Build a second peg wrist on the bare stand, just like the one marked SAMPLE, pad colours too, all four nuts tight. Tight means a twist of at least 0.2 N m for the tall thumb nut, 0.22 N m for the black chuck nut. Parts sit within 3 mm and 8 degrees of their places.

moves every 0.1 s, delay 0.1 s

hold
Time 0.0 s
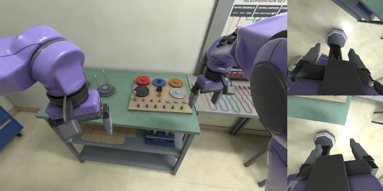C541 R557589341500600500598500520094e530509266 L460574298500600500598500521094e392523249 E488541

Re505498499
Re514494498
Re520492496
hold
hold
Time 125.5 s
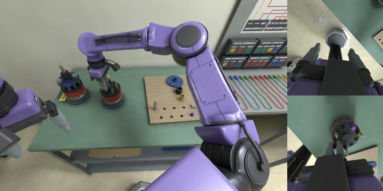C549 R449608361500600500516500599013e526539332 L436572281500600500583500556094e392520210 E466549

R500514500
R500517500
R500515501
R500512500
R500510500
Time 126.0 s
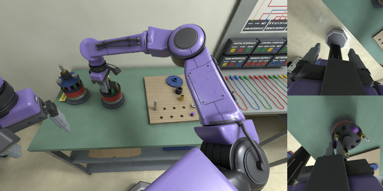C549 R449613361500600500516500599013e526540332 L436572281500600500583500556094e392520210 E466549

R500506500
R500503500
hold
hold
R500501500500500500510
R500501500500500500509
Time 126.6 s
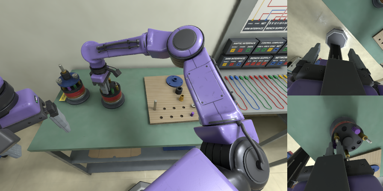C549 R449615361500600500516500599013e525541333 L436572281500600500583500556094e392520210 E466549

hold
hold
R500493499
R500482500
R505470499e508489496
R514461498e517485496
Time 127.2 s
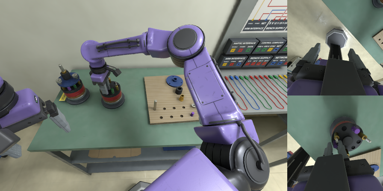C549 R449613361500600500516500599022e526540332 L436572281500600500583500556094e392520210 E466549

R530466495500501500500e533483497
R548480493500502500500e549484499
R562496491500503499504e562490499
R569505491499504499500
R570509490499504499500
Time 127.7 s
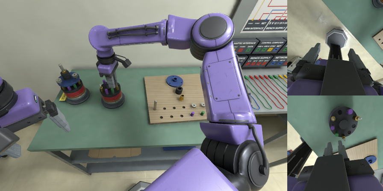C549 R463602359500600501518499598025e542534331 L436572281500600500583500556094e392520210 E466549

R569510490499504499500
R568512489499503499500e568516490
R568513489499503499500
R569514490499503499500
R569515490500503499500e566544480
